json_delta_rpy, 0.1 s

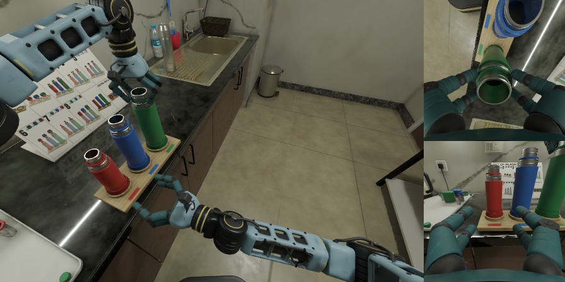R 340 153 937, 43 90 0, 90 -43 0, 69, tips 19 -42 131, 19 43 132, -19 42 131, -19 -43 132. L 583 198 1069, 0 0 -100, 12 99 0, 48, tips 19 32 116, 19 -32 116, -19 -32 117, -19 32 117. Base. Camera 133 -2 1366, 68 -2 -74, -3 -100 0

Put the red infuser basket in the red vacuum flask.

{"left": {"position": {"x": 0.3, "y": 0.0, "z": 8.6}}}
